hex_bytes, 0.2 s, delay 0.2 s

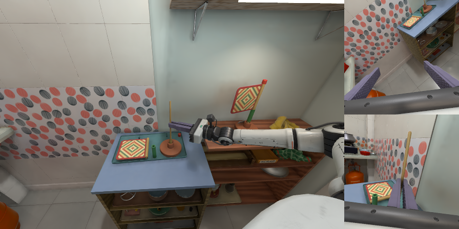R -2 388 511, -88 12 46, 47 0 88, 7. L -563 330 -107, 12 57 81, 87 33 -37, 128. Head -32 33. Camera 1231, 0 54 84, 100 0 0

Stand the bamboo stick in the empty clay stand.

7EA803804800800800FFF800800800800800800000800800
